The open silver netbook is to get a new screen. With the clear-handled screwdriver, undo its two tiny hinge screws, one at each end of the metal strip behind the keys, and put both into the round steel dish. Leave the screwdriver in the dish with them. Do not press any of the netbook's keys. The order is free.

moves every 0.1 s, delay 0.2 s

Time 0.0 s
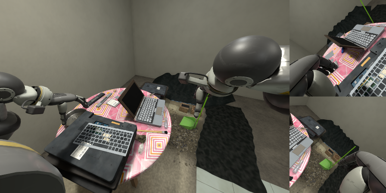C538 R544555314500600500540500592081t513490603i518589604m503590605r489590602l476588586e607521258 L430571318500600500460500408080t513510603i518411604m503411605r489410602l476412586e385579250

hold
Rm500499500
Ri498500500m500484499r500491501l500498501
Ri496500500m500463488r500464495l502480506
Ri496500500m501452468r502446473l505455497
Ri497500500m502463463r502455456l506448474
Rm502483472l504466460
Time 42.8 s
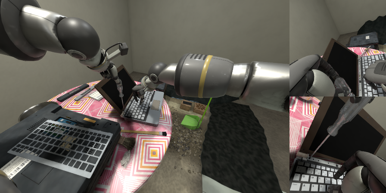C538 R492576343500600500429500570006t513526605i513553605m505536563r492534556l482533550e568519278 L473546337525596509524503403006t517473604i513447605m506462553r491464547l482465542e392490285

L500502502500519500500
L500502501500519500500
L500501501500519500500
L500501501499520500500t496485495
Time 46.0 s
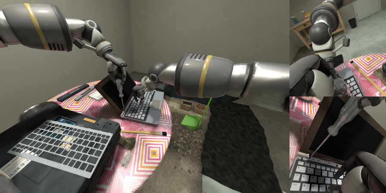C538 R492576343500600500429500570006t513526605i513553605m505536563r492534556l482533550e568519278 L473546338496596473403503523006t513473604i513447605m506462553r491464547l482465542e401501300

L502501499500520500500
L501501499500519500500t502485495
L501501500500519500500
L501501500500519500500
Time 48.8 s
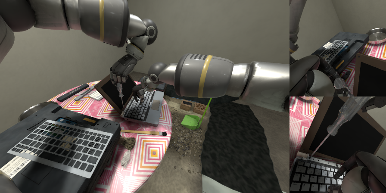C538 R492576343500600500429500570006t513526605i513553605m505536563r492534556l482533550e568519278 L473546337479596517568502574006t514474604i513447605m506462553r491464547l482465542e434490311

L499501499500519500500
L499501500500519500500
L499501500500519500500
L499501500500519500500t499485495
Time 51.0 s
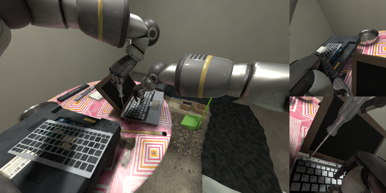C538 R492576343500600500429500570006t513526605i513553605m505536563r492534556l482533550e568519278 L473546337479596517568502573006t510473604i514447605m506462553r491464547l482465542e434489311

L500505502499480500500
L500505502499480500500
L500504501500480500500
L500504501500480500500
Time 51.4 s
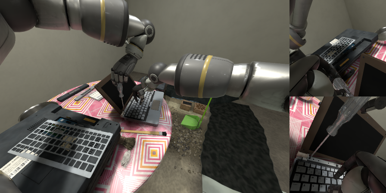C538 R492576343500600500429500570006t513526605i513553605m505536563r492534556l482533550e568519278 L473546337475596510544502590006t510473603i514447605m506462553r491464547l482465542e434491312

L500504502500480500500t506485495
L499505502500480500500
L499505502499479500500
L499504502499479500500t508485495
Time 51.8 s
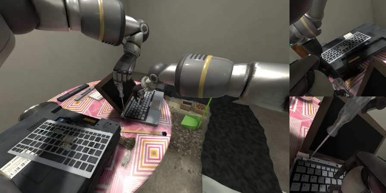C538 R492576343500600500429500570006t513526605i513553605m505536563r492534556l482533550e568519278 L473546337473596503517502599006t510473603i514447605m506462553r491464547l482465542e433492312

L500504502500480501500
L500504501500480501500
L499503501500480500500t503487496i501511496
L499500501500480499500
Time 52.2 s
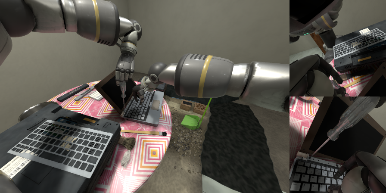C538 R492576343500600500429500570006t513526605i513553605m505536563r492534556l482533550e568519278 L473547337473596495488502599000t515465601i515457601m506462553r491464547l482465542e430493312

L500500499500502500500t497508503i498491504m500501509r501502508l501502508
Lt499505503i499495503
Lt499502503i499497503
L499500501i500502501r500500503l500500502
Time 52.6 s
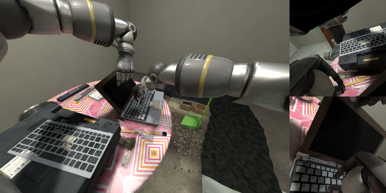C538 R492576343500600500429500570006t513526605i513553605m505536563r492534556l482533550e568519278 L473548337473596493482502598000t513469603i514451605m506463559r492466553l482467548e429493312

Lt500496500i500504500
Lt500495500i501506500
L500500500t500497499
Lt501490497i502510497m500500499r500500498l500500499
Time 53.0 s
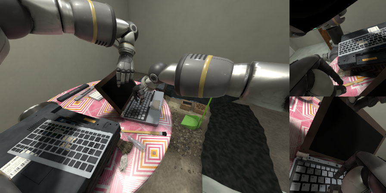C538 R492576343500600500429500570006t513526605i513553605m505536563r492534556l482533550e568519278 L473548337474596493482502598000t513466605i514454606m506463562r492466556l482467550e429493312

R499495500e502513499 L500494499t502483493i503517492m500500497l500500498e498499499
R499485500501500500500e502526496 L500485499501500500500t502483493i503517492r500500497l501500498e496495498
R501476500e498525492 L499477499t501492498i501507498m500500497l501500498e497489496
R501471499501500499500e491518491 L499472498501500499500t501496499i501503499m500500497r500500498l501500498e500484494
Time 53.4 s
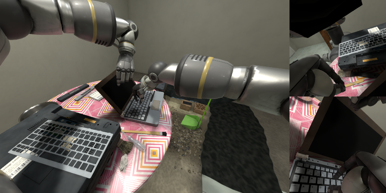C538 R492575344500600500429500570006t513526605i513553605m505536563r492534556l482533550e569527278 L474546338474596494482501598000t512464604i514457605m506463560r492466554l482467549e429494312

R500473499e486514491 L500473499i501503499r500500498l500500498e502484494
R499480500e484509490 L500479500e505486495
R500486500e482507489 L500485501499500501500t501497498i500502499m500500501r499499499l500499499e507488496
R499493500499500501500e479508487 L500493501t501498499i500499500m500500502r499499501l500500501e509491497
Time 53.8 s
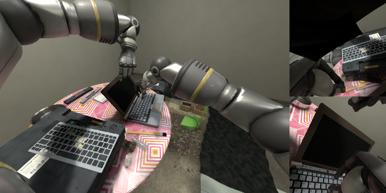C538 R494573350501600501429500570006t513526605i513553605m505536563r492534556l482533550e566543279 L476545343475597495482501598000t512466605i515458605m506463557r492466551l483467546e432498315

R500503500e483513491 L501502502499500501500i500499500m500500503r500500502l500500502e506500500
R500506500499500500500e492511497 L501505502t500495499i500501500r500500503
hold
Lt501494498i501503499r500500501
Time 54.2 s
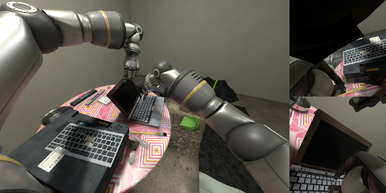C538 R496579353500600499429500570006t513526605i513553605m505536563r492534556l482533550e561554279 L478550348473596493482502598000t512467605i515458605m506463559r492466553l482467548e436503319

Lt501494498m500500499r500500499l500500499
R501499497500498500500t500498500i500502500 L500498499500499499500t501496498i501503499
R506503491500491500500t500494500i500505500e513498497 L502499500500495499500t500504500i499496501m499500500l501500500
R510502483500485500500t500492500i500508500e521496495 L502495499501492498500t500516500i499485501m500500502r500500502l500500501
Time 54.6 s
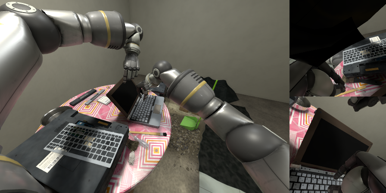C538 R496578353500600500428500569006t513526605i513553605m505536563r492534556l482533550e562553279 L478549347474596493481502598000t512465604i515456606m506463559r492466553l482467548e436503318

R511500479500483500500t500493500e520500493 L503492498502492497500t500521500i498480500m500500503r500500502l500501502
R510501479500483500500e516504492 L503494498502492498500i498482499m500500503l500500501
R510503480500483500500 L503496499502492498500i498490499r500500501l500500502
R510502480500483500500 L502495499502491497500t500503500i499497499
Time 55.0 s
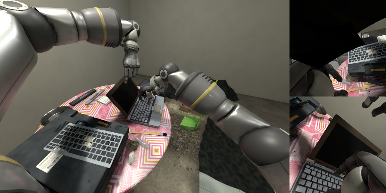C538 R501579345500600500413500550018t513518605i513561605m505536563r492534556l482533550e570553277 L479547347477597492470500595019t512483604i514439606m505463562r492466555l482467549e433501317

R509501480500482500500 L502494498502491497500
R509502480500482500500 L503494498502492498500
R509503481499483500500 L503495499502492498500
R508503481499483500500 L503495499502491498500t501499500i500501500
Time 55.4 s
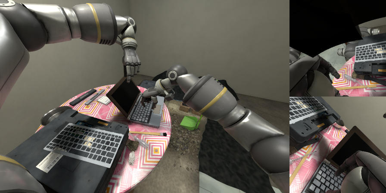C538 R505580336500600501403500525019t512518605i513561605m505536563r492534556l482533550e575556273 L480545346482598493457499590024t512486604i513436605m505463562r492466555l482467550e429500316

R505503482500483500500 L502494498501491497500
R504504482500483500500 L502495498501492497500
R503505483500483499500 L503495499502492498500
R502505484500483499500 L503494499502492498500
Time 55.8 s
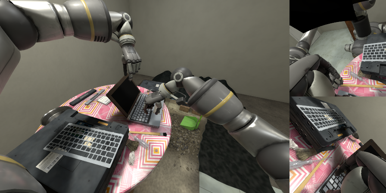C538 R508582327500600501400500499019t512518605i513561605m505536563r492534556l482533550e577558271 L482543345487599493446499584022t513485604i513437605m505463562r492466555l482467550e425499314

R501505484499483500500 L502495498502491497500
R499506484499483500500e500500500 L502495498502491497500
R497507485500483500500 L503495498501492498500
R497507486500483500500 L503495498501492498500
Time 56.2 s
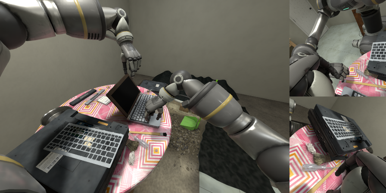C538 R508584320500600500404500472019t512518605i513561605m505536563r492534556l482533550e577559271 L483540345491599495435498576022t513485604i513437605m505463562r492466555l482467550e420498312

R496507486500483500500 L503495499502492498500
R496507487500483499500 L502494499502491497500
R495507488500483500500 L503495498502491497500
R495507489499483500500 L503495498502492498500
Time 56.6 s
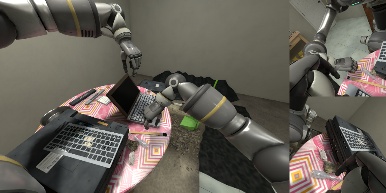C538 R507587314500600501414501448019t512518605i513561605m505536563r492534556l482533550e575560272 L484538344495600496426499567022t513485604i513437605m505463562r492466555l482467550e416498310

R496507490499483500500e492498505 L503495499502492498500
R493510491500483500500e493492506 L502495498502492498500
R485521489500484500500e489497506 L502494498501492497500
R481527488500487499500 L502495499501492497500
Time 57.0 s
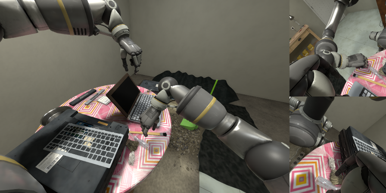C538 R504591309500600500431500428019t512518605i513561605m505536563r492534556l482533550e571559274 L486536344498600499418499557022t513485604i513437605m505463562r492466555l482467550e413497307

R488518493500493500500 L502498500
hold
hold
hold
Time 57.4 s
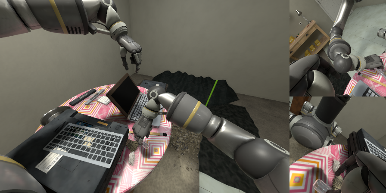C538 R499598306500600501441500420019t512518605i513561605m505536563r492534556l482533550e567561275 L487534343501600500414501551022t513485604i513437605m505463562r492466555l482467550e410497306

R500500500
hold
R500510500
R500524501499500499500
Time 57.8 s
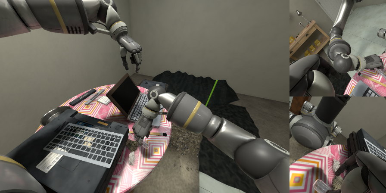C538 R499598306500600501440500420019t512518605i513561605m505536563r492534556l482533550e567561275 L487534343501600500414501551022t513485604i513437605m505463562r492466555l482467550e411497306

R500527500
R500520500
R500511500
hold
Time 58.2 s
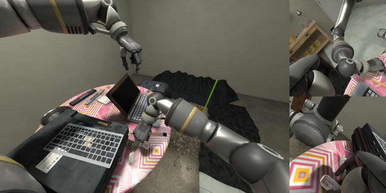C538 R499608306501600500440500420019t512518605i513561605m505536563r492534556l482533550e566565273 L487534343501600500414501551022t513485604i513437605m505463562r492466555l482467550e411497306

hold
Rt500503500
Rt500506500i500496500
Rt500507500
Rt500506500i500495500
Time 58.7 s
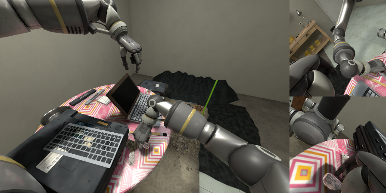C538 R499609306501600500440500420016t513520605i513560605m505536563r492534556l482533550e565566273 L487534343501600500414501551022t513485604i513437605m505463562r492466555l482467550e411497306

Rt500505500i500495500
Rt500505500i500495500
Rt500505500i500495500
Rt500504499i500497499l500500499
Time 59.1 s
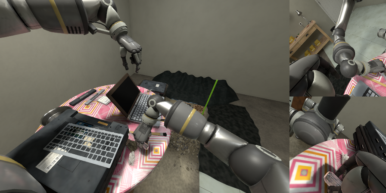C538 R499609306501600500440500420008t513526605i513556606m505536562r492534556l482533550e565566273 L487534343501600500414501551022t513485604i513437605m505463562r492466555l482467550e411497306

Rt501508497i501492497m500500498r500500498l500500498
Rt501512495i502488496m500500497
Rr500500497l501500498
Rt501512496m500500497l501500498
Rm500500497r500500498
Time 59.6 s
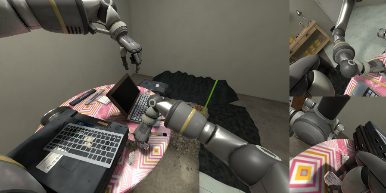C538 R499609306501600500440500420006t513527604i513554605m505536560r492534554l482533549e565566273 L487534343501600500414501551022t513485604i513437605m505463562r492466555l482467550e411497306

Rr500500498l500500498
Rm500500497r500500498l500500498
hold
R501500499m500500497r500500498l500500498
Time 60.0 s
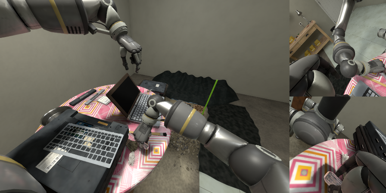C538 R499609306501600500440500420006t513527604i513554605m505537556r492534551l482533546e565566273 L487534343501600500414501551022t513485604i513437605m505463562r492466555l482467550e411497306

R504500497500500501500
R507499495m500501498r499500498l500501498
R510499492
R512500491
R512501491m500501499r500501499l500501499e515499494
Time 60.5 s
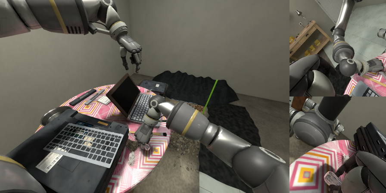C538 R501609304500600500440500420006t513527604i513554605m505537554r492533549l482534544e569566271 L487534343501600500414501551022t513485604i513437605m505463562r492466555l482467550e411497306

R510501493
R506500495
R503500497
Rr500501499
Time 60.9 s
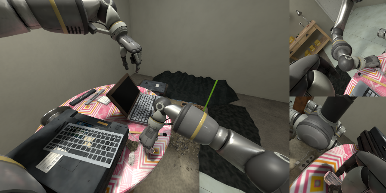C538 R506609301500600500440500420007t513527604i513554605m505538553r492534548l482535543e574566269 L487534343501600500414501551022t513485604i513437605m505463562r492466555l482467550e411497306

hold
hold
Rt501507498i501492498
Rt500502500i500498500
Rt500499500i500501500
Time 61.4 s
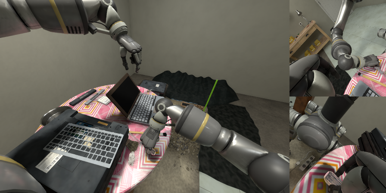C538 R507609300500600500440500420007t513527604i513554605m505538553r492535547l482535543e575566269 L487534343501600500414501551022t513485604i513437605m505463562r492466555l482467550e411497306

hold
Rt500499500i500501500
Ri500501500
Rt500496500i500504500
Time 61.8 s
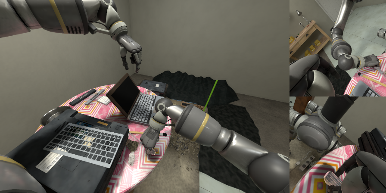C538 R507609300500600500440500420009t513525604i513556605m505538553r492535547l482535543e575566269 L487534343501600500414501551022t513485604i513437605m505463562r492466555l482467550e411497306

hold
Rt500496500i500502500m500499501r500500501l500500501
Rt500497500m500499504r500499503l500499501
R499500501m500500505l500498504
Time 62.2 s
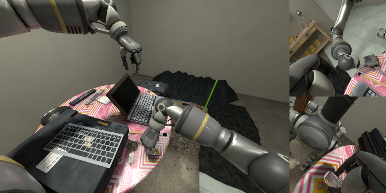C538 R507609300500600500440500420015t512522604i513560605m505538553r492535547l482535543e575566269 L487534343501600500414501551022t513485604i513437605m505463562r492466555l482467550e411497306

R496500503t500498500m500500505r500499506l500499503
R492500506m500500505l501499505
R489500509m500499504
R487500510m500499503r500500502l501499503
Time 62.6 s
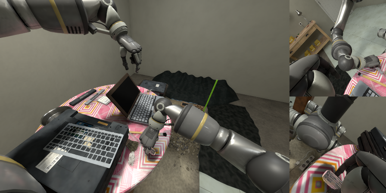C538 R505609302500600500440500420016t512520604i513559605m505537559r492534553l482534547e572566270 L487534343501600500414501551022t513485604i513437605m505463562r492466555l482467550e411497306

R487500509501500500500m500500502r500500502
R490500507l500500501
R495499504m500500501
hold
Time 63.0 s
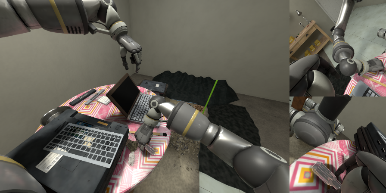C538 R500609306500600500440500420016t512519604i513559605m505537562r492534555l482533550e566566273 L487534343501600500414501551022t513485604i513437605m505463562r492466555l482467550e411497306

R500500500
hold
Rt500502500i499498500
Rt500505500i499495500
hold
Rt500504500i500494500
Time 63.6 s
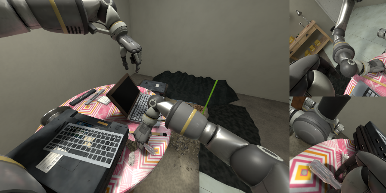C538 R499609306500600501440500420015t512520604i513559605m505536562r492534556l482533550e566566273 L487534343501600500414501551022t513485604i513437605m505463562r492466555l482467550e411497306

Rt500504500i501494500
Ri501494500
Rt500504500i501494500
Rt500501500i500498500
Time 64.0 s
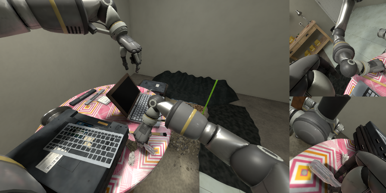C538 R499609306500600501440500420006t512525604i513552606m505536562r492534556l482533550e566566273 L487534343501600500414501551022t513485604i513437605m505463562r492466555l482467550e411497306

Rt501504499i501494498r500500499
Rt501509497i501490496m500500498r500500498l500500498
Rt501512496i502488495m500500497
Rr500500497l501500498
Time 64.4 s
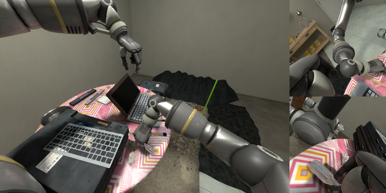C538 R499609306500600501440500420005t513526605i513550606m505536562r492534555l482533550e566566273 L487534343501600500414501551022t513485604i513437605m505463562r492466555l482467550e411497306

Rt501513496i502489496m500500497l501500498
Rm500500497r500500498
Rr500500498l500500498
R501494500
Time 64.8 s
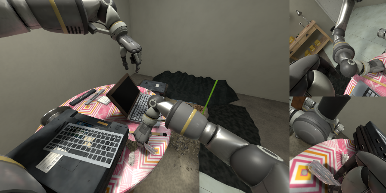C538 R499609306500600501440500420004t513527604i513549605m505537559r492534552l483533547e566566273 L487534343501600500414501551022t513485604i513437605m505463562r492466555l482467550e411497306

R504474501499500500500m500500497r500500498l500500498
R507458502499503500500
R511455505500509500500i502488496r500500498l500501498e516479502
R514460508499515500500m500500498r500501498
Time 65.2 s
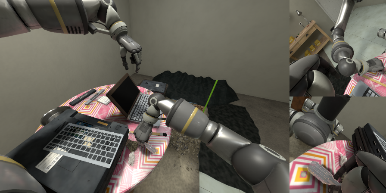C538 R500601306500600500440500420004t512527604i513549605m505537556r492534550l482533545e568562274 L487534343501600500414501551022t513485604i513437605m505463562r492466555l482467550e410497306

R514468512497517501500
R511477513496516502500
R508485511494516503500
R506491508492515505500m500501499r499501499l500501499
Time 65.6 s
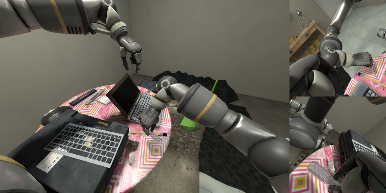C538 R506585311499600497424497435003t512527604i514549605m505537554r492534548l482534544e575556274 L487535343501600500414501551022t513485604i513437605m505463562r492466555l482467550e411497306

R505494507492515505500
R504494507492515505500
R505494508492515505500
R505494508492515505500e508502495
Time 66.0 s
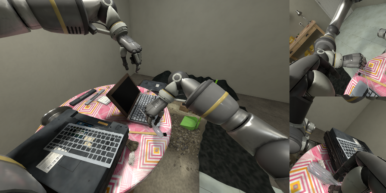C538 R508581314490599487411486456004t512527604i514549605m505538553r491535547l482535543e577557272 L487534343501600500414501551022t513485604i513437605m505463562r492466555l482467550e411497306

R505494509492515505500e508501495
R505494509492515505500
R505494508492515505500
R505494508492515505500t503512497r500501499
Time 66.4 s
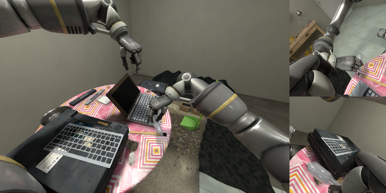C538 R510578317479595478405475480004t512527604i514549605m506538553r491535547l482535543e580559269 L487534343501600500414501551022t513485604i513437605m505463562r492466555l482467550e411497306

R505495509492515505500
R504495509492515505500
R504495508492515505500
R504495508492515505500
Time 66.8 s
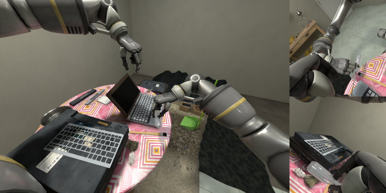C538 R512576321466590473406466506004t513527604i514549606m505538553r491536547l482535543e583561267 L487534343501600500414501551022t513485604i513437605m505463562r492466555l482467550e411497306

R503496508492515505500
R503496508492515505500e509503492
R503496507493515506500
R503497506493514507500
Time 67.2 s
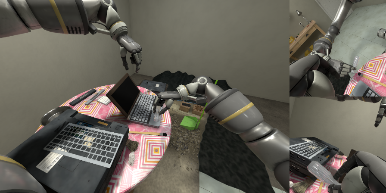C538 R513573325453584471413462531004t513527605i514549606m505538553r491536547l482535543e587563263 L487534343501600500414501551022t513485604i513437605m505463562r492466555l482467550e411497306

R503499505493514509500
R502498505494514510500
R502499504495513510500
R502499504495513510500
